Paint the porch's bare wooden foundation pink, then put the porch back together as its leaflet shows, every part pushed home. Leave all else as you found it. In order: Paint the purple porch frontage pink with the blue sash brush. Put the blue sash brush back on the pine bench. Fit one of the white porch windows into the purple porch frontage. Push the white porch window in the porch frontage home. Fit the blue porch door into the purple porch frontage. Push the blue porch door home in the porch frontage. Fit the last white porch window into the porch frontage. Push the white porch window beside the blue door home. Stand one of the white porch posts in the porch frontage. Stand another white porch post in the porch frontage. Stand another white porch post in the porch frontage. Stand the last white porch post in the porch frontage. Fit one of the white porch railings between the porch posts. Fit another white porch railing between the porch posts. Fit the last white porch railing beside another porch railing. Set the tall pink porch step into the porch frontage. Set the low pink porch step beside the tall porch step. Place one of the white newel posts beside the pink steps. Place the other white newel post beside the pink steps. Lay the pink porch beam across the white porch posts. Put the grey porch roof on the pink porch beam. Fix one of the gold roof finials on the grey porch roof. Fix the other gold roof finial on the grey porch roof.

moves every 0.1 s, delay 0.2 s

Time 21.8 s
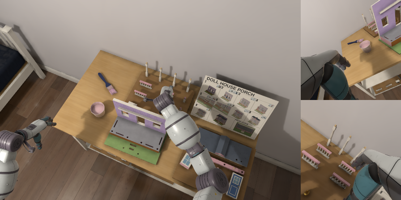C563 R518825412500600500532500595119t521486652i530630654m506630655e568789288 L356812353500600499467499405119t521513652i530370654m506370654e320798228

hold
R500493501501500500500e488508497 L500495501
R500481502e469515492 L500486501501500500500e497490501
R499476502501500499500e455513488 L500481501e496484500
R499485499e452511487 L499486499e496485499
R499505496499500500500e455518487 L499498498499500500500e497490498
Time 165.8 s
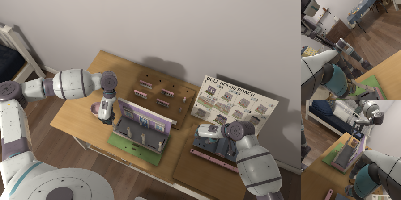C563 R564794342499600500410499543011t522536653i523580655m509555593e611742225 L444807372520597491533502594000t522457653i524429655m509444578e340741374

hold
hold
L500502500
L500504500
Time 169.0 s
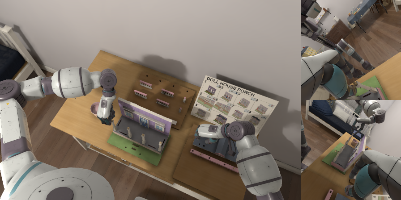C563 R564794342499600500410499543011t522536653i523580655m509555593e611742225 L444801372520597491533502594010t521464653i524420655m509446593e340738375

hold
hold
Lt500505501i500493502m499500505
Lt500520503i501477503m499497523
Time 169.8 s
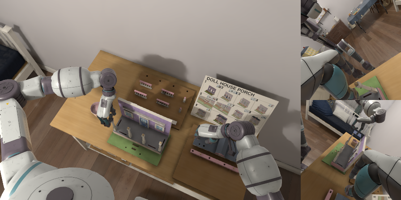C563 R564794342499600500410499543011t522536653i523580655m509555593e611742225 L444801372520597491533502594061t521492656i526389657m506431635e340738375

Lm501481500
hold
Li501500500
hold
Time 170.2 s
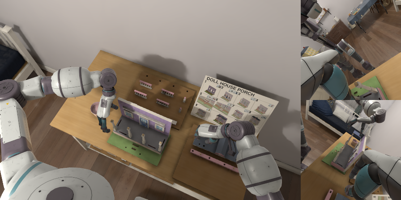C563 R564794342499600500410499543011t522536653i523580655m509555593e611742225 L444801372520597491533502594119t521514652i533370653m509372655e340738375

hold
hold
hold
hold
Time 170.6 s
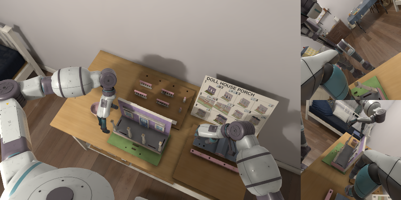C563 R564794342499600500410499543011t522536653i523580655m509555593e611742225 L444801372520597491533502594119t521514652i534370654m509370655e340738375

hold
hold
hold
hold
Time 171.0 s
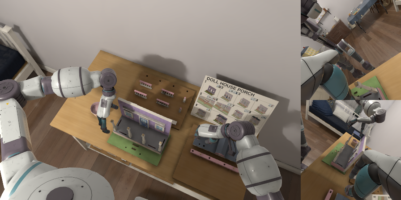C563 R564794342499600500410499543011t522536653i523580655m509555593e611742225 L444801372520597491533502594119t521514652i534370654m509370655e340738375

hold
hold
hold
hold
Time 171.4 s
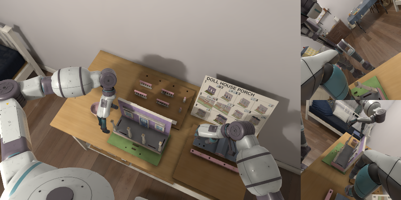C563 R564794342499600500410499543011t522536653i523580655m509555593e611742225 L444801372520597491533502594119t521514652i534370654m509370655e340738375

hold
hold
hold
hold
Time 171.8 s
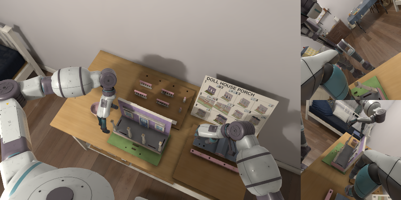C563 R564794342499600500410499543011t522536653i523580655m509555593e611742225 L444801372520597491533502594119t521514652i534370654m509370655e340738375

hold
hold
hold
hold
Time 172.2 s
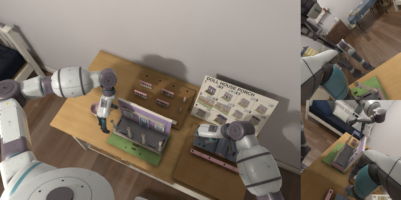C563 R564794342499600500410499543011t522536653i523580655m509555593e611742225 L444801372520597491533502594119t521514652i534370654m509370655e340738375

L500499500499497499500t500492502i500507501m500503500
L499498501499494498500t500489502i500510501m500507500
L499496502499489496500t500487501i500511501m500510500
L499494503498485495500t500489500i500510500m500510500
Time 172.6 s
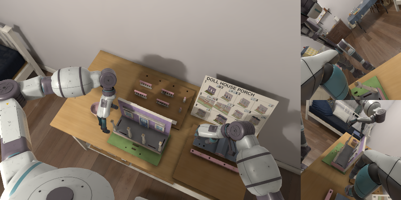C563 R564794342499600500410499543011t522536653i523580655m509555593e611742225 L444801373522597491529503596111t521507653i534378655m509373655e338738374

L498491505497483495500t500491500i500510500m500510500
L499488507496482495500t500491500i500510500m500510500e479496488
L501486510496482496500t500490500i500510500m500511500e481494489
L502484512496482496500t500490500i500511500m500511500
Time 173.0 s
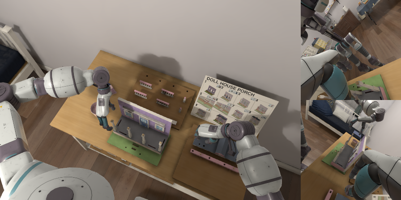C563 R564794342499600500410499543011t522536653i523580655m509555593e611742225 L444798374529595493509504600087t521495654i534389655m509385655e330738369

L504482514495482496500t500491500i500511500m500511500
L506481515495481497500t500492500i500511500m500511500
L509480517495481498500t500492500i500510500m500511500
L512480519495482498500t500491500i500510500m500511500
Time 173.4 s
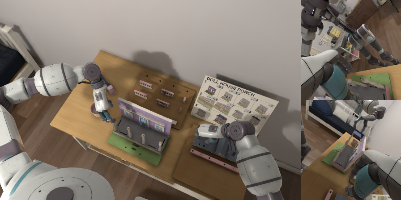C563 R564794342499600500410499543011t522536653i523580655m509555593e611742225 L446790380535594496482511598061t521483654i534403655m509399655e324736365

L516481521495482498500t500491500i500506500m500510500e500494501
L520482522495481499500t500490500i500506500e504493504
L525484523495481499500t500496500i500505500m500506500e509496507
L530488523495482499500t500495500m500505500e513498509
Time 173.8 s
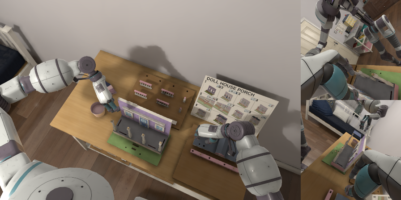C563 R564794342499600500410499543011t522536653i523580655m509555593e611742225 L451782388537593498456519588038t521473654i534414655m509413655e324734366

L534494524495482500500t500497499m500502499e517499512
L537498525495481500500t500491498i500505499m500504499e521500513
L540505525495481501500t500499500i500501500m501500500e524502514
L543509525495482501500t500500501i500499500e527502514
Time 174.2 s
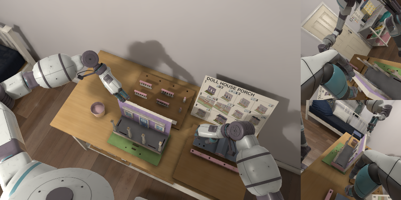C563 R564795342499600500410500543011t522536653i523580655m509555593e611742225 L467778400536593501431526568025t522465653i534420655m509419654e332733371

L543516524496482501500m500499500e528503515
L543520523496481501500e528503514
L541524522496481502500e529503513
L540525522497481502500t500500499e530500512
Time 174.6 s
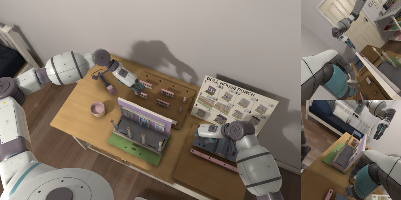C563 R564795342499600500410500543011t522536653i523580655m509555593e611742225 L485784410532595502415528544026t521465654i534419655m509419654e345734378

L537528521497481502500e530499511
L535530519496482502500e530498511
L532529518497482503500e531494510
L529530517497481503500e531490510
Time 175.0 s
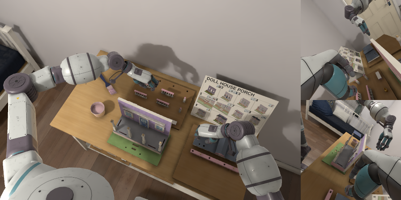C563 R564794342500600500410500543011t522536653i523580655m509555593e611742225 L499794418528596503406527521025t521465653i534419655m509419654e358734383

L527528516497481503500e531485509
L524529514497481504500e534483509
L522526514498481504500e536478508
L520524513498482504500e538475507
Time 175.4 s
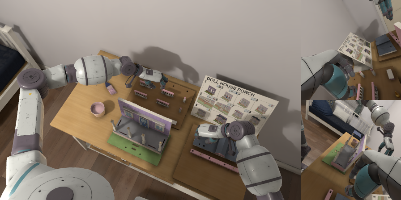C563 R564795342499600500410500543011t522536653i523580655m509555593e611742225 L511807425522598503403522492026t521465653i534419655m509419654e372730387

L517525511498482505500e538478505
L515524511498482505500e535487503
L513521510498482505500
L511520510498481505500
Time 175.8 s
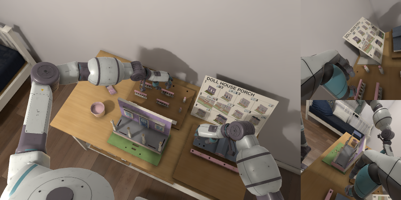C563 R564794342499600500410500543011t522536653i523580655m509555593e611742225 L520818431514599503408514462026t521465653i534419655m509419654e388722389

L510518508499481505500
L509517507499481506500
L508515506499482506500e524510498
L507514505499482506500e525507498
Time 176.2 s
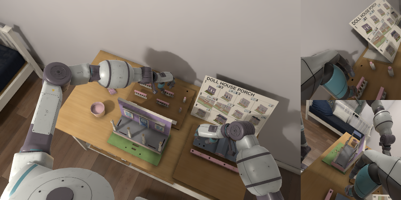C563 R564794342499600500410500543011t522536653i523580655m509555593e611742225 L523825434507600502420506441026t521465653i534419655m509419654e398727389

L506513504500481506500e526507497
L504513503500481506500e526507497
L503509503500482506500
L502508502500484506500
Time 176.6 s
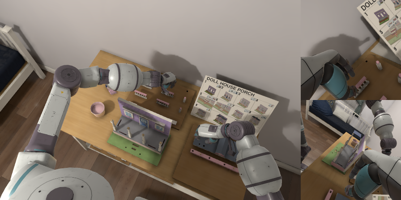C563 R564794342499600500410500543011t522536653i523580655m509555593e611742225 L526832437498600499442498419026t521465653i534419655m509419654e408730388

L501506500500488505500
L501504500500492504500
hold
L500501500501499501500
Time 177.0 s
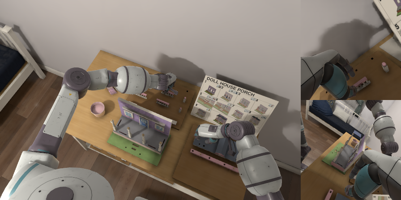C563 R564794342499600500410499543011t522536653i523580655m509555593e611742225 L526834437492600497457494410026t521465653i534419655m509419654e416732386

hold
hold
L500505500
L500511499i500502500m500501500
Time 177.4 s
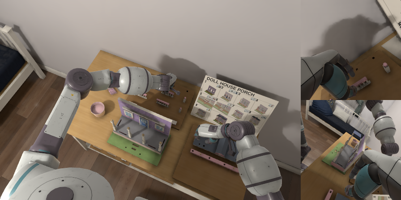C563 R564794342499600500410499543011t522536653i523580655m509555593e611742225 L526834437491600498459494409026t521465653i534419655m509419654e416732386

L499515499i500501500
L500515500t500496499i500502499e504506498
L500512501t500500501i500502500
L500509500t500498500i500502500m500503500
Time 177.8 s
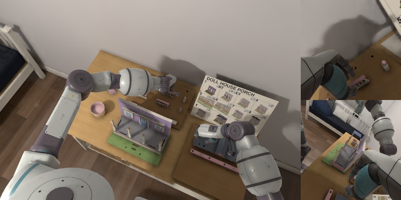C563 R564794342499600500410499543011t522536653i523580655m509555593e611742225 L526839437491600498459494409025t521465653i534420655m509419654e418735385

L500506499t500496499i500502499m500503499
Lt500499500i500501500m500500501
Lt500499500m500500501
Lt500495499i500503500m500503499
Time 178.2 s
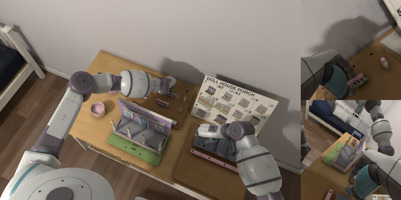C563 R564794342499600500410499543011t522536653i523580655m509555593e611742225 L526843437491600498459494409018t522461652i533423654m509422654e418737385

Lt500499500i500501500m500503499
Lt500498501i500504500m500505500
Lt500499501m500503501
Lt500497500i500504500m500504500
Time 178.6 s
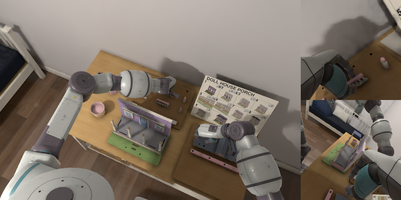C563 R564794342499600500410499543011t522536653i523580655m509555593e611742225 L526842437491600498459494409015t521460653i534425654m509425654e418737385

Lt500496500i500504500m500505500
Lt500496500i500504500m500505500
Lt500501500i500502500m500499500
Lt500493498i499502499m500502498
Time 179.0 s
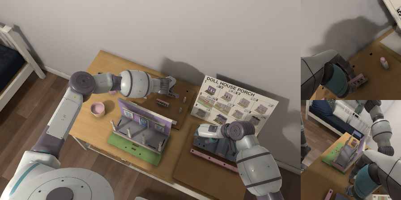C563 R564794342499600500410499543011t522536653i523580655m509555593e611742225 L526842437491600498459494409007t522457654i534429655m509429655e418737385

Lt501486495i499505498m500505497
L500499500t502481494i498507497m499508497
L500496500i499508497m499508497
L500493500i499509497m499509497
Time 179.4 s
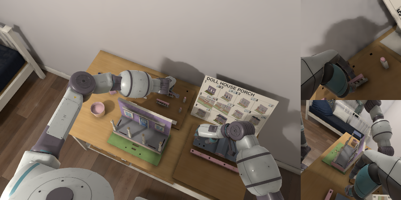C563 R564794342499600500410499543011t522536653i523580655m509555593e611742225 L526842437491600498459494409005t522455653i533429654m509429654e418737385

L500491500m499509496
L500490500i498509497
L500489500
L500489500
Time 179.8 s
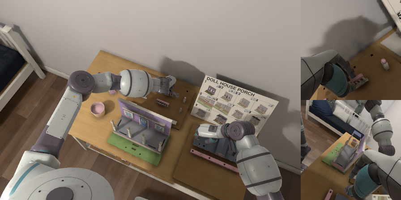C563 R564794342499600500410499543011t522536653i523580655m509555593e611742225 L526839437491600498459495409005t522455653i534430654m509430654e417735386

hold
L500498500
hold
hold
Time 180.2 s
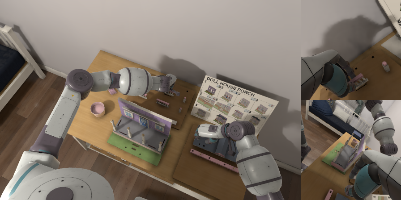C563 R564794342499600500410499543011t522536653i523580655m509555593e611742225 L526836437491600498459494409005t522455653i533430654m508430654e417733386

L499492499499503499500e494492502
L497483497498506497500e486487504
L493470492497509496500e473481506
L490462485496512495500e464478506
